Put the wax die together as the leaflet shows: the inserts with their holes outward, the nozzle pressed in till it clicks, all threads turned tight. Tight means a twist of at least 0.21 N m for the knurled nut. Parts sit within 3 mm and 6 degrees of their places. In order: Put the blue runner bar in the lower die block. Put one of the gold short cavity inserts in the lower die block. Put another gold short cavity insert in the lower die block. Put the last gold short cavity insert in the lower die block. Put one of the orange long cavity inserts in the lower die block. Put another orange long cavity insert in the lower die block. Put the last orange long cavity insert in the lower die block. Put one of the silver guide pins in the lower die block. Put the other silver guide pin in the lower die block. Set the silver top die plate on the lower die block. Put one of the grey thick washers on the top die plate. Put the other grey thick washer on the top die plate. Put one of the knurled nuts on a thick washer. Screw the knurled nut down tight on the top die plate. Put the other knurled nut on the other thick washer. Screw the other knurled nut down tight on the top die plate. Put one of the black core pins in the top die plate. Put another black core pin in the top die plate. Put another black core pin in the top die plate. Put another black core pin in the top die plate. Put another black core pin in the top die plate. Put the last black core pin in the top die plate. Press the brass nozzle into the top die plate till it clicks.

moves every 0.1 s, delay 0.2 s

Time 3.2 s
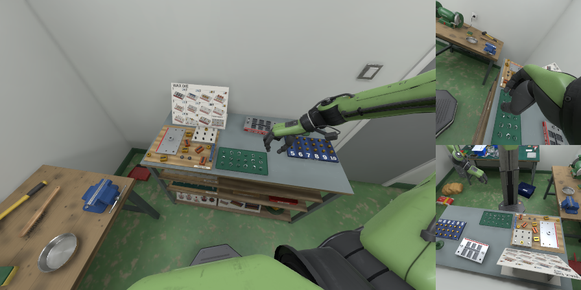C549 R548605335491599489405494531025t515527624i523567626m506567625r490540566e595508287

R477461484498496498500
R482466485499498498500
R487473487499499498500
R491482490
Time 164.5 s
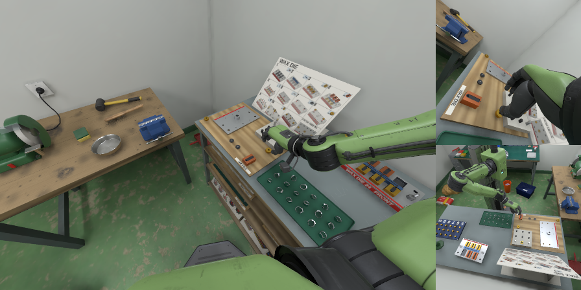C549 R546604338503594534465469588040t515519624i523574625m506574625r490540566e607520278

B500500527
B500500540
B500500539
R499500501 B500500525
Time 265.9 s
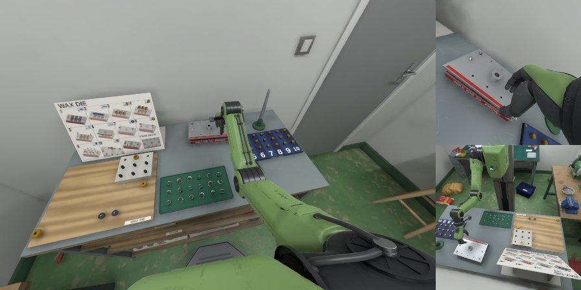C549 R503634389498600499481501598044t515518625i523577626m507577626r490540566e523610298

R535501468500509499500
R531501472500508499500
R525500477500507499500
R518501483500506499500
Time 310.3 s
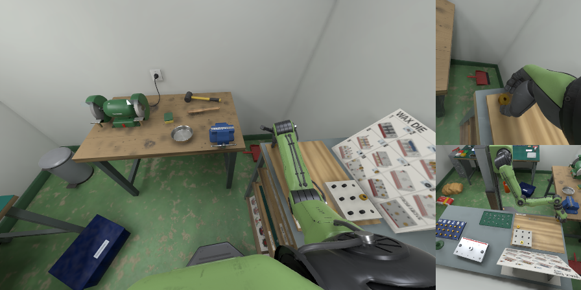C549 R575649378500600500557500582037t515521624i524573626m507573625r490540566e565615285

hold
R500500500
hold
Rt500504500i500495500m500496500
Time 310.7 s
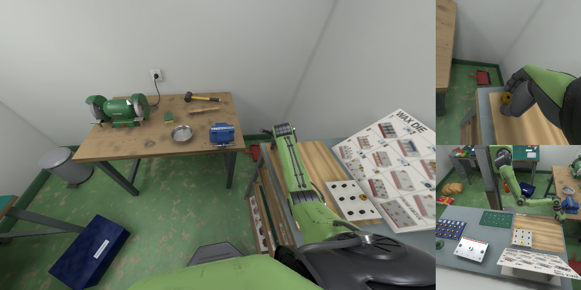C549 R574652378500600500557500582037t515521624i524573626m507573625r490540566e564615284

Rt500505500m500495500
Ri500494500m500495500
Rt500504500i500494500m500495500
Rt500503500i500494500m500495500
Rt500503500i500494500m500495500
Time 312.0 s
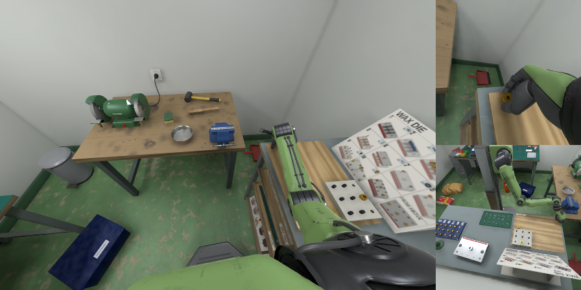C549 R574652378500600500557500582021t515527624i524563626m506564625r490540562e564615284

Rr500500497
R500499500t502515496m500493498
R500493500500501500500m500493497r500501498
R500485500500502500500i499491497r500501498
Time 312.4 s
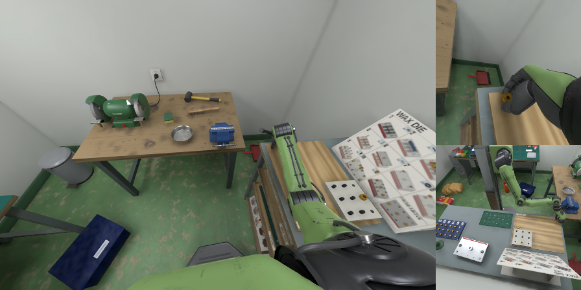C549 R574652378500600500557500582021t515528624i524563626m506564626r490540559e564615284

R503475498500504500500t502515496
R508468496501507500500r500501499
R518463491501512500500t502517495i498491497m499493497
R526463485501516499500t502518495m499492497r500502499
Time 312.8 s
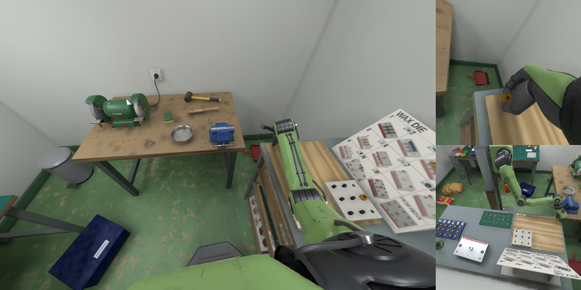C549 R576643377500600500561500579021t515527624i525563626m507564625r490541557e566614286

R530470480501518499500
R530480477500519500500i498490497
R530491475499520500500
R530498474498520499500
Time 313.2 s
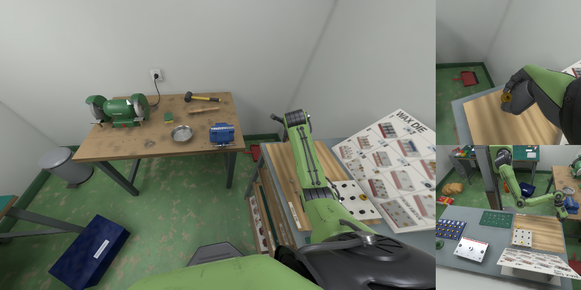C549 R587631370501600502578498562021t515528624i524563626m506563625r490543556e575610285

R531503474498520499500
R531504475499520498500
R532503474500520497500
R533501474501519496500
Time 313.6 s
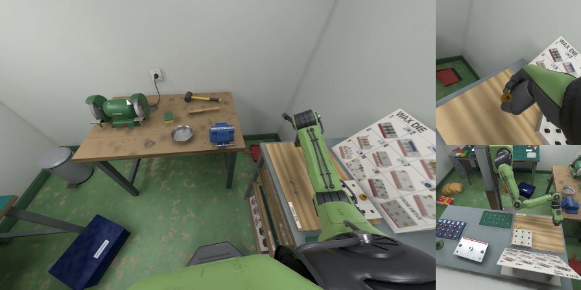C549 R599631360502600500593498537021t515528624i524563626m506563625r490543556e582608280

R533500474502518495500
R533500475502517494500
R529500477502515494500
R525501480502512494500
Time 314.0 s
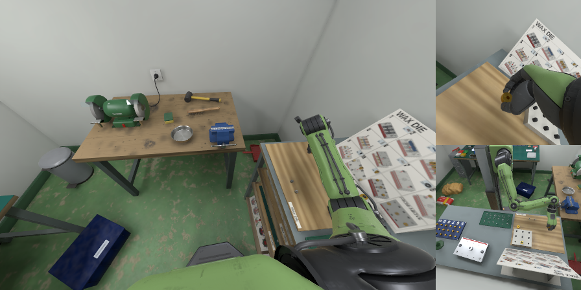C549 R613632349509600501599491512021t515528624i524563626m506563625r490543556e590605274

R518501484501508495500
R513500489501506496500
R506500494
hold
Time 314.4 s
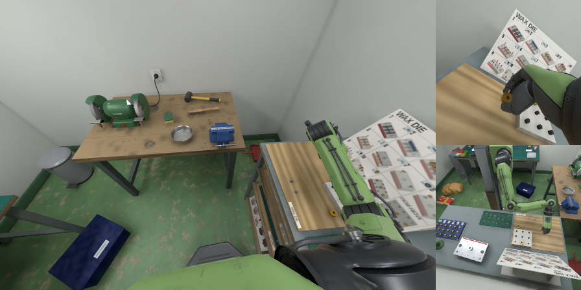C549 R621632343516599501599484498021t515528624i524563626m506563625r490543556e595602269

hold
R500499500
hold
B500500494
B500500483
B500500469
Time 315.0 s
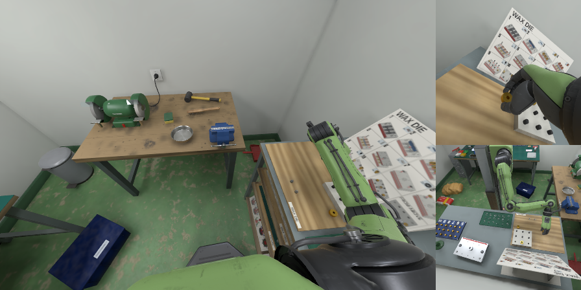C549 R622632342517599501599484497021t515528624i524563626m506563625r490543556e595602269

R501500499 B500500457
B500500446
B500500437
B500500429
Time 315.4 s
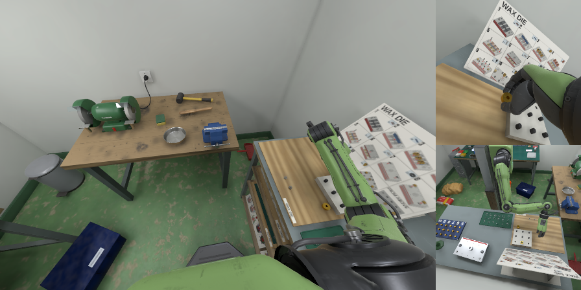C549 R622632342517599501599483497021t515528624i524563626m506563625r490543556e597602267

R500499499 B500500423
R500499499500501500500 B500500419
B500500417
B500500418
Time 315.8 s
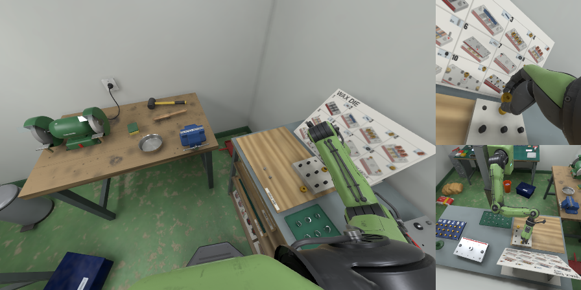C549 R622632342517599501599483497021t515528624i524563626m506563625r490543556e597602266

B500500420
B500500425
B500500431
B500500440
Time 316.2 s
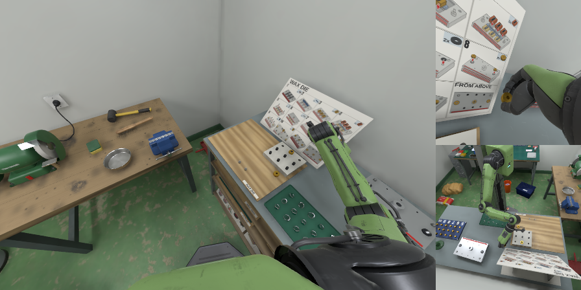C549 R622632342516599501599484497021t515528624i524563626m506563625r490543556e597602266

B500500449
B500500461
B500500473
R499500501 B500500486
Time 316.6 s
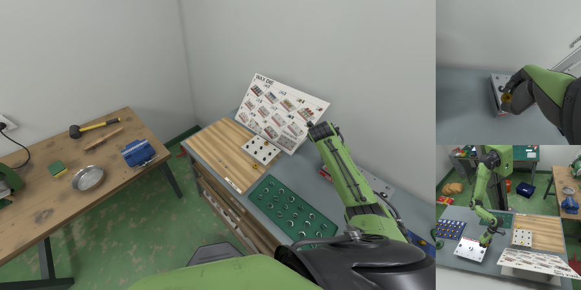C549 R622632342516599501599484497021t515528624i524563626m506563625r490543556e596602268

R498500501500499500500
hold
R499499500
hold
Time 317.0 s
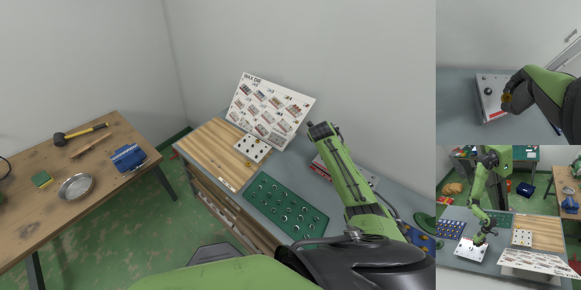C549 R621632342516599501599484497021t515528624i524563626m506563625r490543556e595602269

hold
Rt501518495m500493498
R501500502500503501500
R503500504500507503500
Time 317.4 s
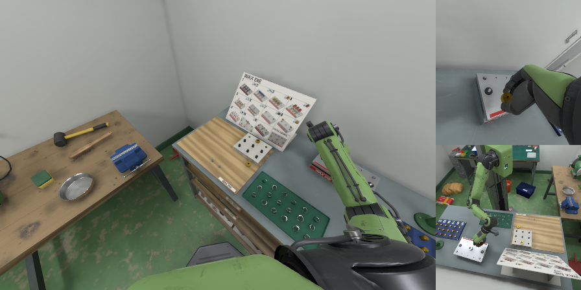C549 R621632342516599501599484498021t515528624i524563626m506564625r490543556e595602269

R506500508499510505500
R508500510499512507500
R509499511499512507500
R510499511500510506500
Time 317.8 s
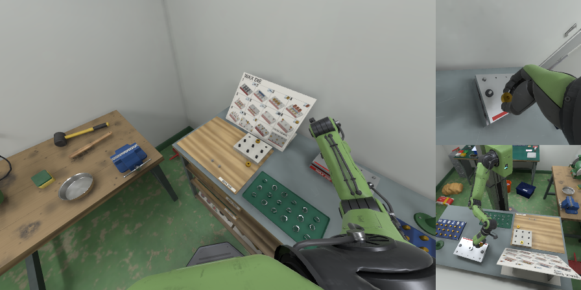C549 R624632345510600499598490485021t514528624i524563626m506564626r490543556e592601276

R510498510501507504500
R509499509501504503500
R506499505
hold
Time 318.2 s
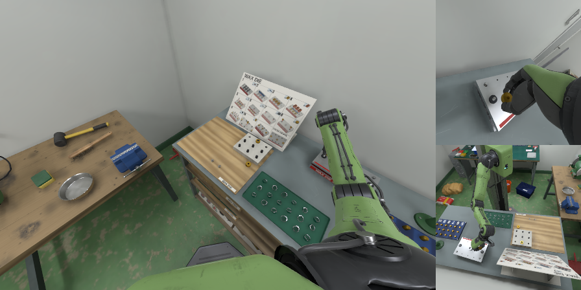C549 R627632349502600499597497474021t514528624i524563626m506564626r490543556e590598284

R500499500
hold
R500500501
R500505506501497501500
R501510510501494501500
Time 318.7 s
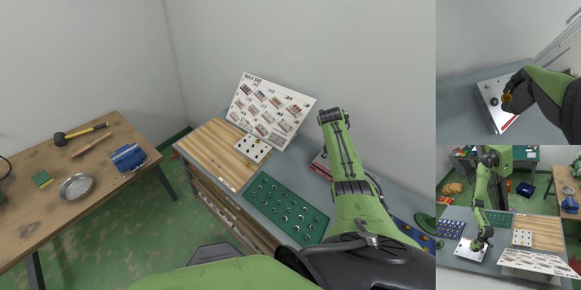C549 R628632350502600499597498474021t514528624i524563626m506564626r490543556e590597284

R501512509500494501500
R501510505
R500506501500499500500
Rt503518495m500492497
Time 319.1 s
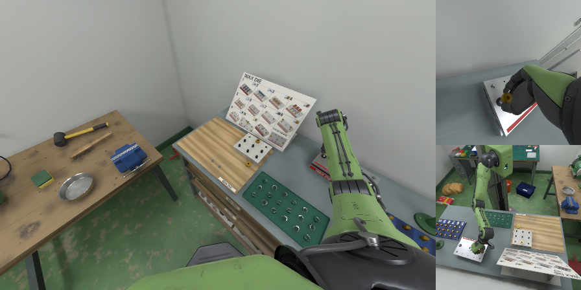C549 R628636353500600500598500481021t514528624i524563626m506564626r490543556e589598285

hold
R499499500500500500500
hold
R500501501
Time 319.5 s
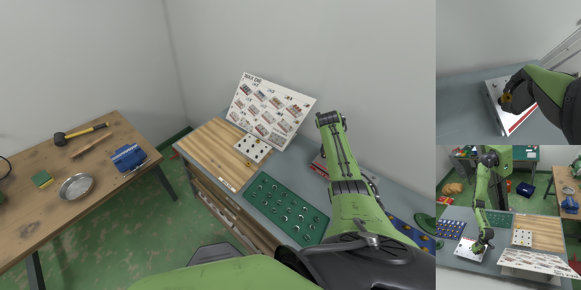C549 R628637353500600500598500481021t515528624i524563626m506564626r490543556e589598285

R500502501500499500500
hold
R499501499
R499502499
R500503500
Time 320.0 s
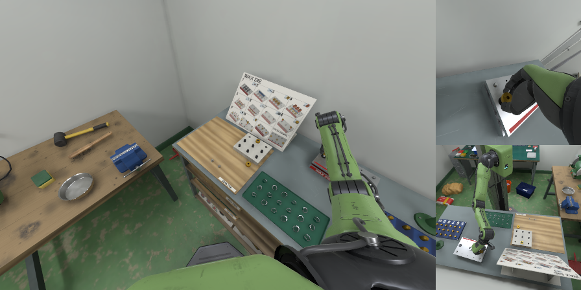C549 R628637353500600500598500482021t515528624i524563626m506564626r490543556e588598285

R500503500
R500503500
hold
hold
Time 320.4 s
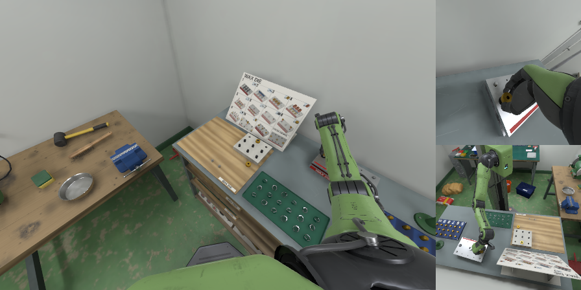C549 R628639353500600500598500482021t515528624i524563626m506564626r490543556e588599285

Rt501509498i499495499m500496499
Rt500499500i500499500m500499500
Rt500498500i500501500m500502500
Rt500497500i500503500m500503500
Rt500497500i500504500m500504500
R499501501t500496500i500507500m500506500r500499502
Rt500498500i500505500m500504500r500499505
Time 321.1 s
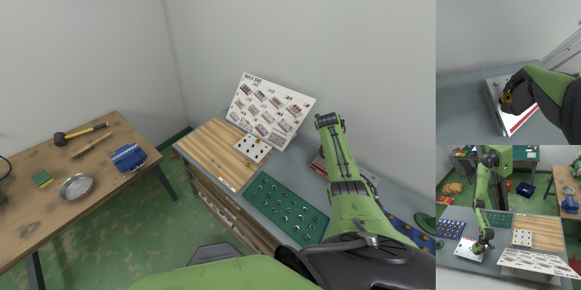C549 R628639353500600500598500482026t514525624i524565626m507566626r490543556e588599285

Rt501500500m500502499r500499505
Ri500500499r500499505
Rr500499505
R499500496r500499505
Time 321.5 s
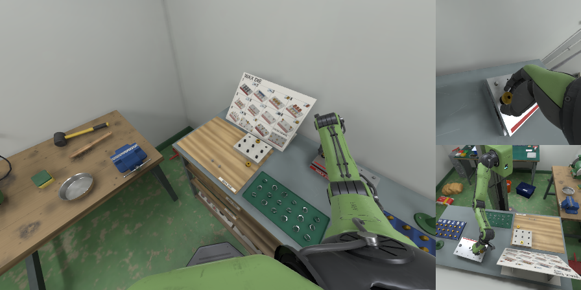C549 R628639353500600500598500482033t515523624i524571626m507571625r490542561e588599285

R498500490498502498500
R503499485498503497500
R511498484497503497500
R514499493
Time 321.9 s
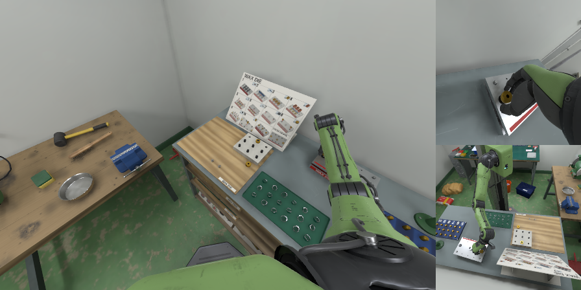C549 R628639350501600499598498481032t515523624i524570625m507571625r490541566e589600282

R508500509501499502500
R504501522504496504500
R506501528505495504500
R500500527505495504500t510505500
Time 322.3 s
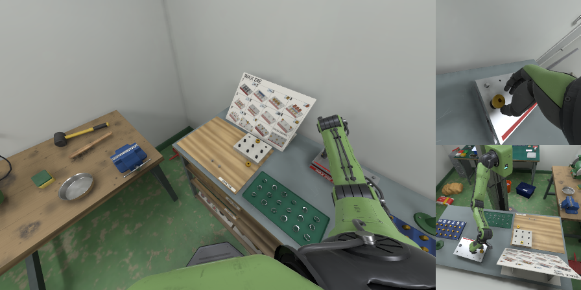C549 R632639350502600497598498480035t509521624i524570625m507571625r490541566e589598285

R484500521504496504500t510511499
R475500506501498502500t504507499
R481499485499502498500t500501500
R490499470497505495500t498499500
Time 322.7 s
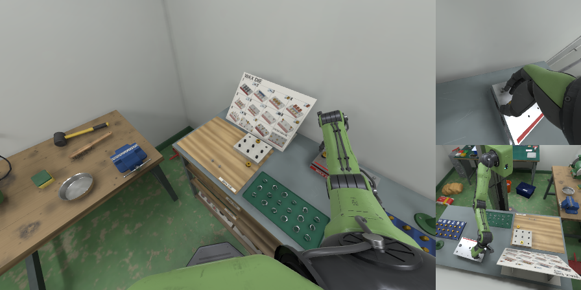C549 R628640359496600503599504486032t517524624i524570625m507571625r490541566e585597288

R491502464495507495500m499495499
R499501472496506496500t499499500i499498500m498491498
R518499485496504497500i498492499m499497499
R527498502498501499500i499496500m500499500
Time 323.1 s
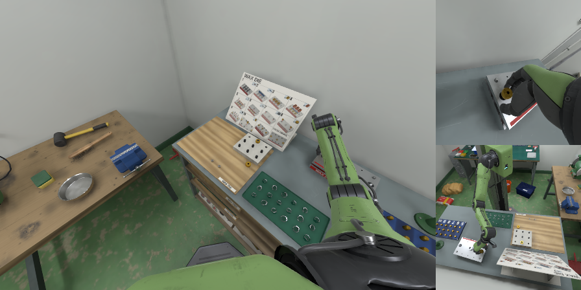C549 R624640348502600499598497480035t515524624i525576626m507572625r490541566e588602280

R518500516501498502500i500499500
R507501524504496504500i500501500
R507500527505495504500m500501500
R500500526504495504500t510507500
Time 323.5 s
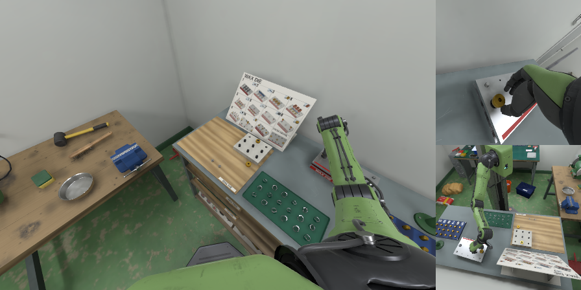C549 R632639350502600498598498480035t508520624i524570625m506570625r490541566e589598285

R484500521503496504500t509511500
R474500506t504507500
R481499485499502497500t499501500
R490500470497505495500t498499500
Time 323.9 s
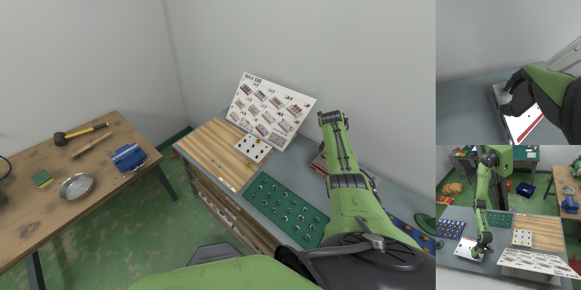C549 R628640359496600502599505486031t517524624i524571625m506571625r490541566e585597288

R491502464495507495500t498498500m499494499
R499501471496506496500m499491498
R518499484496504497500i498492499
R527498501498501499500m500499500
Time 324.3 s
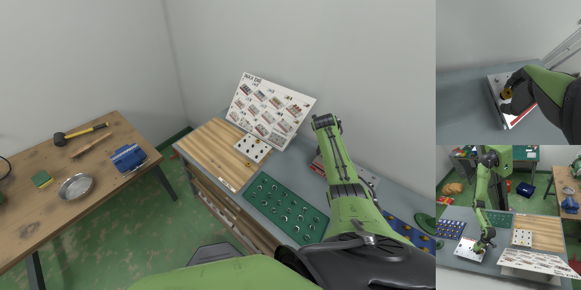C549 R624640349502600499598498480035t516524624i525577626m507572625r490541566e588602280

R518500516501498502500i500499500m500501500
R507502525504496504500
R507500528505495504500m500501500
R500500526504495504500t509506500
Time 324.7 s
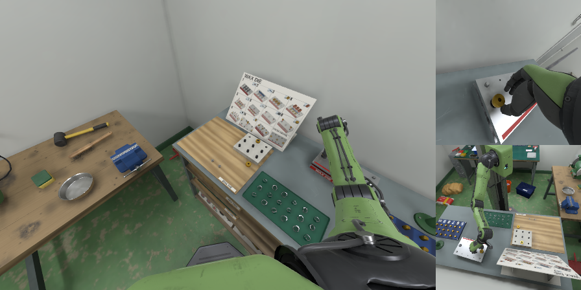C549 R632639350502600497598498480035t508520624i523570625m507570625r490541566e589598285

R484500520503496503500t509510499
R474500505t503506499
R481499484499502498500t500501500
R490500471497506495500
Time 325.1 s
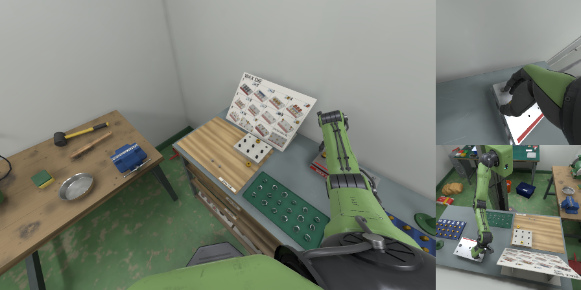C549 R628640359496600503599504487032t517524624i524570625m507570625r490541566e586598288

R491502464495507495500t498499500m498494499
R499501471495505496500t499499500m498491498
R518499484496503497500i498492499
R527498502499501499500m500499500
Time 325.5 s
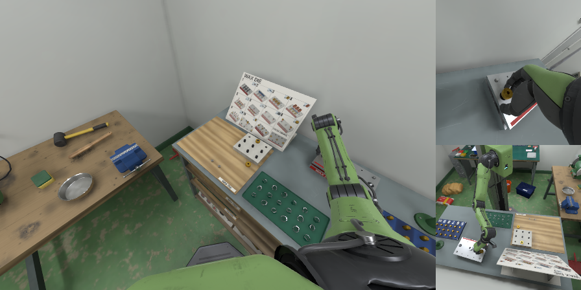C549 R624640348502600499598497480035t516524624i525576626m506572625r490541566e588602280

R518500516502498503500i500499500
R507502524503496505500i500501500m500501500
R507500527505496505500m500501500
R500500525505496504500t509507500
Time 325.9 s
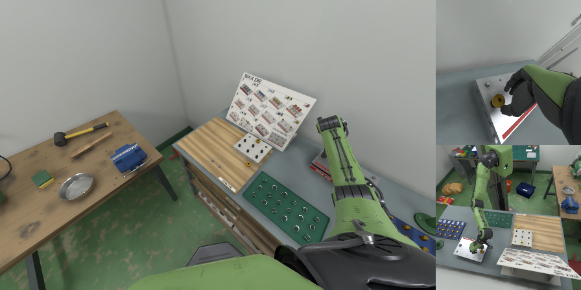C549 R632640350502600498598498480035t508520624i523570625m506570625r490541566e589598285

R484500521504495503500t509511500
R474500506502497501500t503506500
R480500485499502498500t500501500
R490500470496506495500t498499500
